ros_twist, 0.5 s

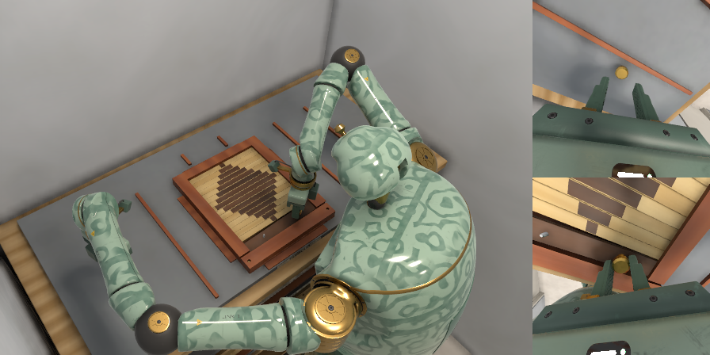R 341 -100 67, 0 0 -100, 25 -97 0, 27. L 624 316 106, 0 1 -100, -100 9 0, 40. Base. Camera 41 663 1137, 31 -58 -76, -85 -52 5

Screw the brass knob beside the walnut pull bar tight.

right_twist: {linear: {x: -0.005, y: 0.009, z: 0.011}, angular: {x: -0.01, y: 0.00, z: 0.70}}
right_gripper: {position: 0.018}
left_twist: {linear: {x: 0.000, y: 0.000, z: 0.000}, angular: {x: 0.00, y: 0.00, z: 0.00}}
left_gripper: {position: 0.040}
cmd_vel: {linear: {x: 0.000, y: 0.000}, angular: {z: 0.000}}
